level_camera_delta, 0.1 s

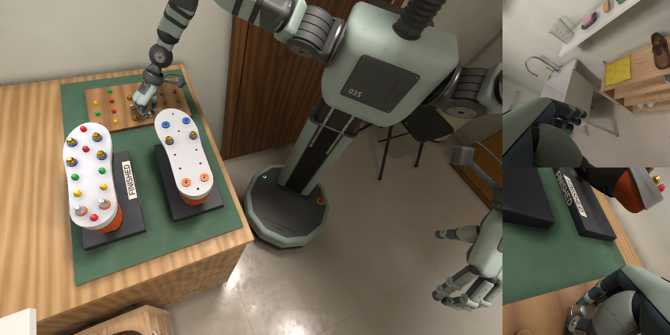R -251 698 617, 0 100 0, -61 0 -79, 4, tips 13 27 104, 13 51 105, 6 36 57, -8 34 51. L 349 357 76, 0 100 0, 38 0 92, 81, tips 13 10 103, 18 -89 104, 3 -89 105, -11 -90 102. Base. Camera 737, 13 84 52, 99 -15 0

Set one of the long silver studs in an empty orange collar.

R500494500500500500496t501508498i501492498m500500497r500500499 L500500500500500500500 B500500500
